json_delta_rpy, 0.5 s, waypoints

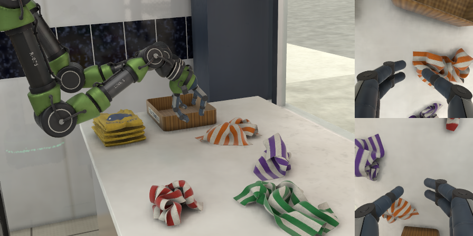R 591 -141 202, 26 0 -97, -95 18 -26, 35, tips 0 -27 146, 12 26 147, -12 26 147. L 675 157 153, 15 0 -99, 98 14 15, 27, tips 0 22 145, 12 -22 146, -12 -22 146. Base. Camera 132 -1485 644, 27 91 -30, 95 -30 -5

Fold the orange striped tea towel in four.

{"right": {"position": {"x": 0.0, "y": 0.4, "z": 0.1}, "thumb": {"thumb_x": 0.0, "thumb_y": -0.3, "thumb_z": -0.4}, "index": {"index_x": 0.0, "index_y": -0.3, "index_z": -0.1}, "middle": {"middle_x": 0.0, "middle_y": 0.2, "middle_z": 0.1}}, "left": {"position": {"x": 43.9, "y": -5.4, "z": -94.7}, "rotation": {"roll": 0.2, "pitch": 7.1, "yaw": -4.3}, "grip": 0.24, "thumb": {"thumb_x": 0.0, "thumb_y": 2.2, "thumb_z": 0.0}, "index": {"index_x": 0.0, "index_y": -1.5, "index_z": 0.0}, "middle": {"middle_x": 0.0, "middle_y": -1.3, "middle_z": 0.0}}}
